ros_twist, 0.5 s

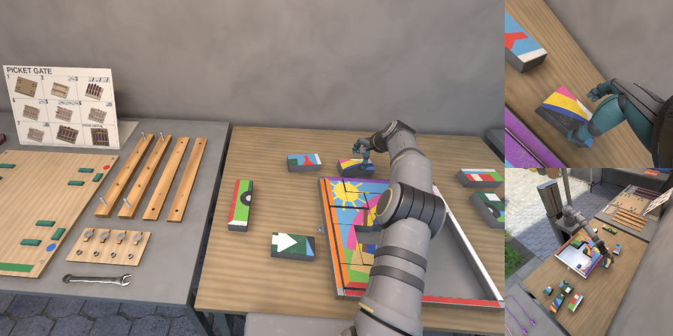R 684 -175 68, 0 -1 -100, 100 10 0, 70, tips 13 -2 104, 18 80 106, 3 80 105. Base. Camera 21 164 670, 70 5 -71, 7 -100 0

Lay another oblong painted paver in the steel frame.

twist: {linear: {x: 0.001, y: 0.000, z: 0.000}, angular: {x: 0.00, y: -0.01, z: 0.00}}
gripper: {position: 0.070}
thumb: {thumb_x: 0.000, thumb_y: 0.000, thumb_z: 0.000}
index: {index_x: 0.000, index_y: 0.000, index_z: 0.000}
middle: {middle_x: 0.000, middle_y: 0.000, middle_z: 0.000}
cmd_vel: {linear: {x: 0.000, y: 0.000}, angular: {z: 0.000}}
